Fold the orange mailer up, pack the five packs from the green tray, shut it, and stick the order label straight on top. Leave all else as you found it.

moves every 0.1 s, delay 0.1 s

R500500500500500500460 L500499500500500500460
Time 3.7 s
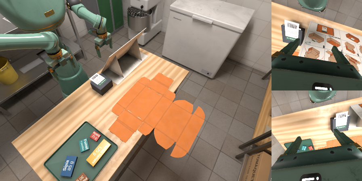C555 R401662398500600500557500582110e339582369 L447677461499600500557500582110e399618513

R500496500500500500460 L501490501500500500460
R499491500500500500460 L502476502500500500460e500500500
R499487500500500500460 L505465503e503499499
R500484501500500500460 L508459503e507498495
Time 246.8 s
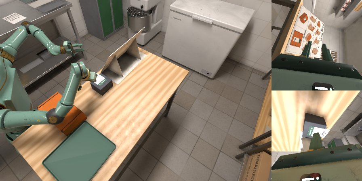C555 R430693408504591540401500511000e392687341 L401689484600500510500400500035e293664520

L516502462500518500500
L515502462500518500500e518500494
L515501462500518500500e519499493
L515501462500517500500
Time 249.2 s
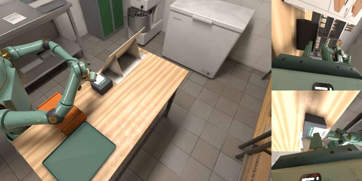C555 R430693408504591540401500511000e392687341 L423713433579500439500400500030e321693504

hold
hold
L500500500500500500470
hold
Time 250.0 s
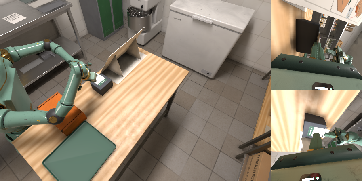C555 R430693408504591541401500511000e392687341 L424713432579500439500400500000e322693504

hold
hold
L498496501
L496490502
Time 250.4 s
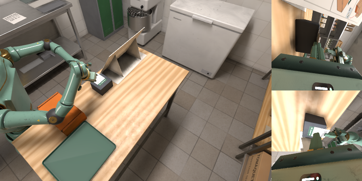C555 R430693408504591541401500511000e392687341 L424713432579500439501400500000e321693504

L495476503
L495464504e495483508
L493465508500497499500e493477510
L491473514500494499500
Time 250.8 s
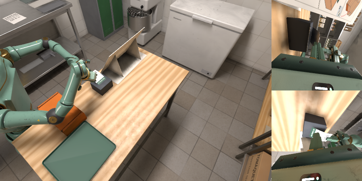C555 R430693408504591541401500511000e392687341 L422701434580500440500400500000e319686508

L490478520500492500500
L487485529500487500500
L485491538500483500500
L484495542500481500500e478476511
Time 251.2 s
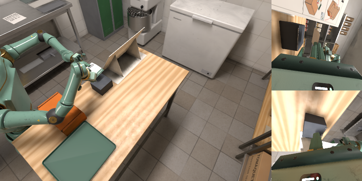C555 R430693408504591541401500511000e392687341 L417694445588500453500400500000e311673513

L483496543500481500500e478482510
L482495543500481500500e478488509
L481496543499480500500
L481495542499480500500
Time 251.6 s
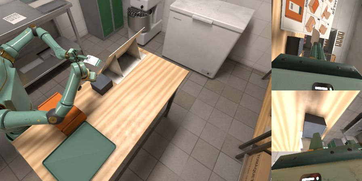C555 R430693408504591541401500511000e392687341 L410692464598500480500400499000e301667518

L481495542500481500500
L481494543500481500500e481498505
L482494540499481500500e484497504
L483495535499481499500
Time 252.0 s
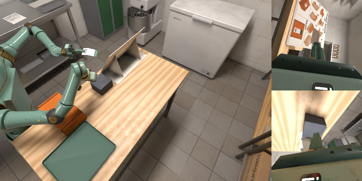C555 R430693408504591541401500511000e392687341 L402690482600500508501400499000e292666520

L486495525499481500500
L491496507498483503500
L497497488497486506500
L504499466496491507500e544490483
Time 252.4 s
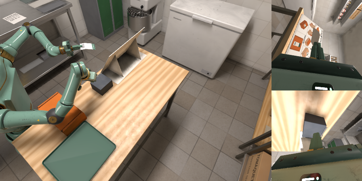C555 R430693409504591540401500511000e392687341 L397688490594504533504400501000e296666519

L509500452496494507500e554490475
L512500446496495507500e556493470
L512500445495496508500e554495464
L511500445495496508500e550495460
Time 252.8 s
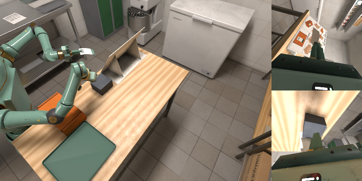C555 R430693408504591540401500511000e392687341 L401689470590517541515401508000e319662507

L511501446496496508500e546495456
L511501446496496507500e541494453
L511500446496496507500e535488450
L510500447496496508500e529486448
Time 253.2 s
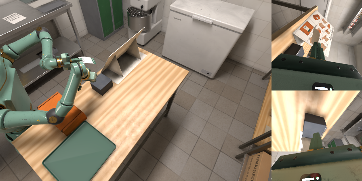C555 R430693408504591540401500511000e392687341 L406689446584529545525404515000e337659486

L509500447496497508500e524488447
L509500448495497507500
L509500451496497507500
L508500458497497506500
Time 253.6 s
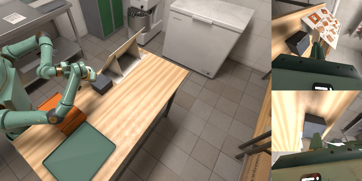C555 R430693408504591540401500511000e392687341 L410689424577541548535409522000e346655463

L505500469497498504500
L502499484
hold
L500499501500501500500
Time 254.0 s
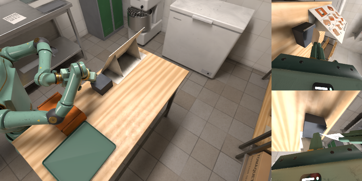C555 R430693408504591541401500511000e392687341 L412690413574547549539412526000e348655454

hold
hold
B499499500
B495496502
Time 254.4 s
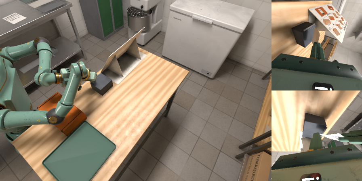C555 R430693408504591541401500511000e392687341 L412690413574547548539412526000e348655454

L499499499 B487491506
B479485510
B472479513
B466474515
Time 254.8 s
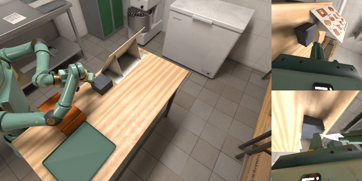C555 R423693404503591541400500508000e387687335 L406690408573547550539412527000e340655448

B461471517
B457468518
B454466520
B454466520
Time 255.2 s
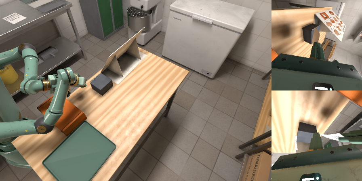C555 R411693395501591541400500504000e377687323 L394690398570547553537412528000e324655433

B456467519
B458468518
B462471517
B468477514
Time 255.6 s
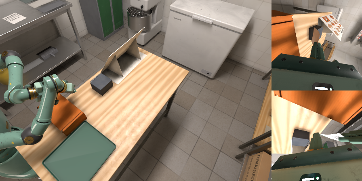C555 R398693383499591541400500498000e368687310 L380690385567547557536412530000e309655416

B475482511
B482487508
B490493504
B496495502
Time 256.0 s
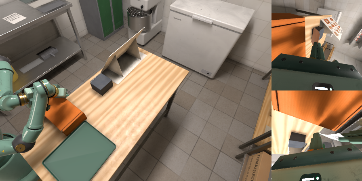C555 R391693377498591541400500495000e364687304 L373690379565547560535412531000e302655409

B498489505
B497479511
B495468517
B494460521
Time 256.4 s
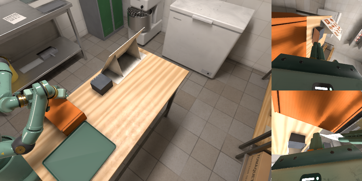C555 R391693375497591541400500492000e367687300 L373690376564547561534412532000e302655403

B493453525
B492449527
B492449527
B492451525
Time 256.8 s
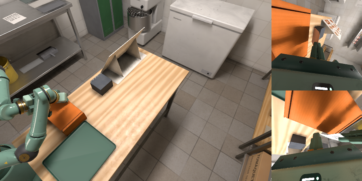C555 R395693367494591540401500485000e377687291 L376690367559547566531412535000e303655388

B493456523
B494463519
B496473514
B497484509
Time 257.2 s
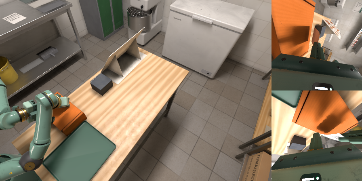C555 R398693360491591540402500479000e384687284 L380690359555547569529412537000e305655377

hold
hold
hold
hold
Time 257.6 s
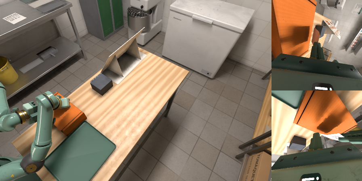C555 R398693360491591540403500478000e384687283 L380690358554547570529412537000e305655376

hold
hold
L500509502
L500519503500499500500
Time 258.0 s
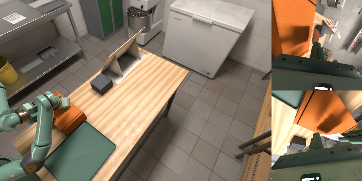C555 R398693360491591540403500478000e384687283 L380691358554547570529412537000e305656376

L496521498
R498500501 L493519492
R491505509 L492519490
R483511518 L493520491
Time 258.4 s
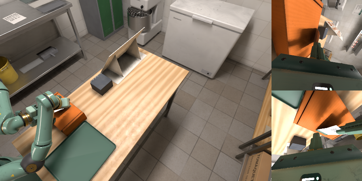C555 R397693360491591540402500478000e384688285 L378699357553547570528412537000e307660375

R477516524 L494519493
R476518525 L496515495
R482521519 L498508497
R490524510e490520507
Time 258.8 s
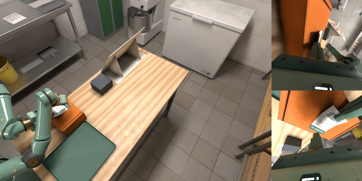C555 R388701371491591540403500477000e379693291 L376707354553547570528412537000e308662374

R496521503e493519502
R499516500
R500508500
R500506500
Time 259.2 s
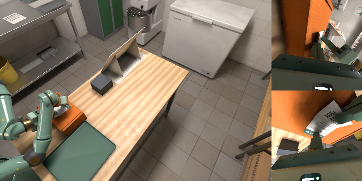C555 R387708372491591540403500478000e377699292 L376707354553547571528412537000e308662374

hold
hold
L499499499500500500514
hold
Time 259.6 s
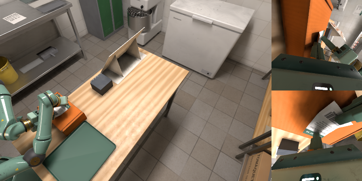C555 R387708372491591540403500478000e377699292 L376707354553547571528412537002e308662374

L499499498
L498499497
L493495490
L486489485
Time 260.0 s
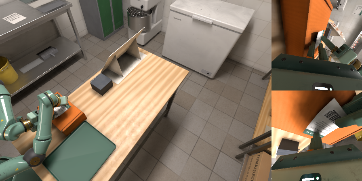C555 R387708372491591540403500478000e377699292 L376706354553547571528412537014e308661373

L477483490
R499504499 L470479501
R498498497 L468479515
R495491494 L468481524e477478527
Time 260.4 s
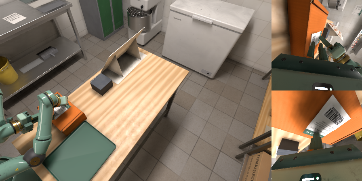C555 R387708372491591540403500478000e377698291 L365699351554547570528412537014e303648376

R489489486 L470483526
R484494479 L473484524
R487503483 L479488519
R494509491 L484491515500499500540
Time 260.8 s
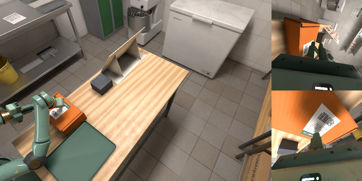C555 R382705366492591540402501478000e380699285 L353692362554547570528412537014e293642386

R497510497 L491495509500499500540
R499508499 L496498503500499500540
R500506499 L499499500500500500523
hold
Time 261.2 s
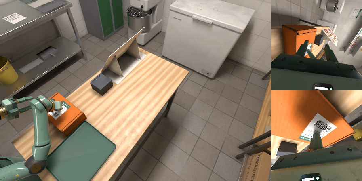C555 R381708365491591541403500478000e380701284 L350690365553547570528412537068e290640388

hold
R499504499e498504502
R498498497
R494491493
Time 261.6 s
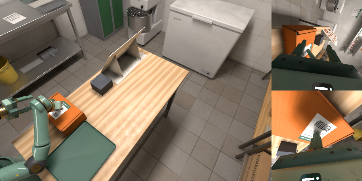C555 R381708364491591540403500478000e380701284 L350691365554547570528412537070e290641388

R488489485
R484494479
R488503483
R493509491
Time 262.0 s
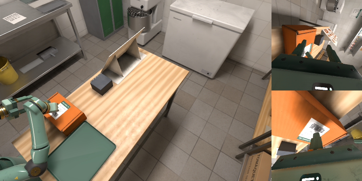C555 R376705358491591540402501478000e384700278 L350690365554547570528412537070e290641388

R497510498
R499508499
hold
hold
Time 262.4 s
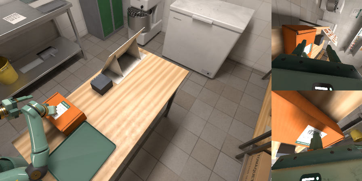C555 R375708357491591541402500478000e383702277 L350690365554547570528412537070e290640388

hold
R500503500e498503503
R500491499e502493504
R503476499499500500540e506478504
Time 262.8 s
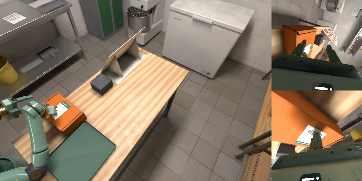C555 R375707357491591540403500478000e383702278 L350690365554547570528412537070e291641388

R511464498500500500540e508468502
R519461495500500500540e508467500
R523465494500500500530e507471499
R523471495
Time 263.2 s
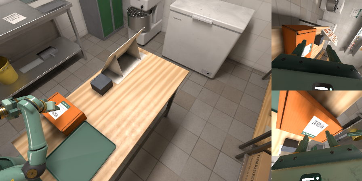C555 R382692355491591540403500478070e387688278 L350690365554547570528412537070e290641388

R518477496
R513483497e504480495
R507491498
R503496499
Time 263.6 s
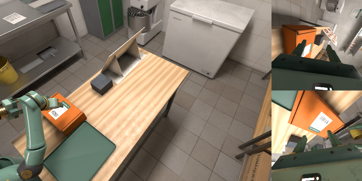C555 R389684354491591540403500478070e388680276 L350690365554547570528412537070e290641388

hold
hold
hold
hold
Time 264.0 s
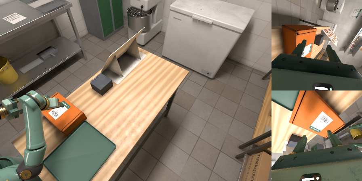C555 R389684354491591540403500478070e388680276 L350690365554547570528412537070e290641388

hold
hold
hold
hold
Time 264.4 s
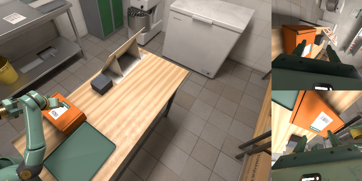C555 R389684354491591540403500478070e388680276 L350690365554547570528412537070e290641388

done
